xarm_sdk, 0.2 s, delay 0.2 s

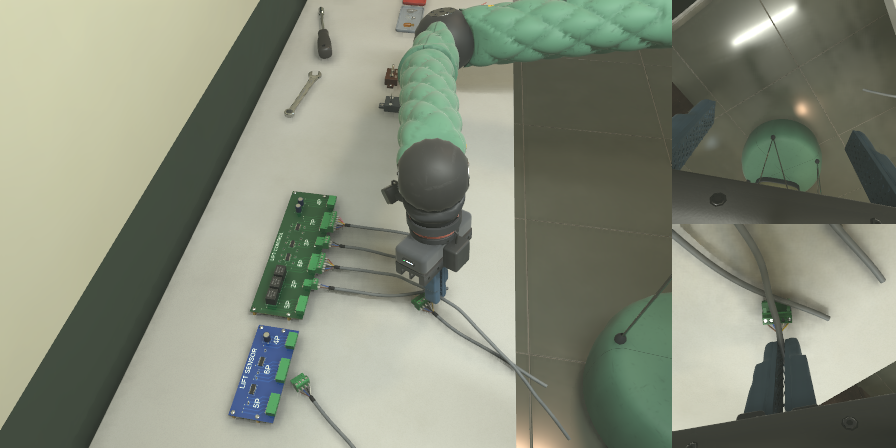R 769 -251 847, -3 14 -99, -97 -26 0, 4. L 733 155 993, 0 0 -100, 0 -100 0, 110. Camera 1154 99 1532, -36 -58 -73, -83 55 -2
right.set_servo_cartesian([768.8, -250.6, 846.8, -179.8, 8.1, -75.2])
right.set_gripper_position(32)
left.set_servo_cartesian([732.9, 155.1, 993.2, -179.9, 0.1, 0.0])
left.set_gripper_position(850)

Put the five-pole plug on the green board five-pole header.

right.set_servo_cartesian([749.8, -267.1, 861.9, -179.8, 12.0, -59.8])
right.set_gripper_position(0)
left.set_servo_cartesian([733.0, 154.7, 993.1, -179.8, 0.2, 0.0])
